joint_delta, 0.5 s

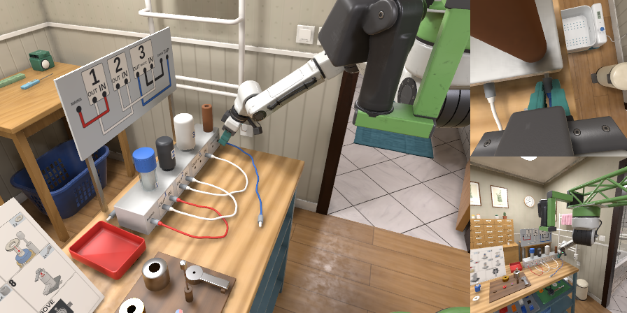R joints 68 87 -125 91 66 -32 39, 892 -305 46, 45 0 -89, 1 -100 0, 14. Torso joints 455. Base. Camera 466 644 712, 30 -75 -58, -93 -37 0

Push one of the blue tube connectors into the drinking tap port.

R474496509467524499485487 B500500500
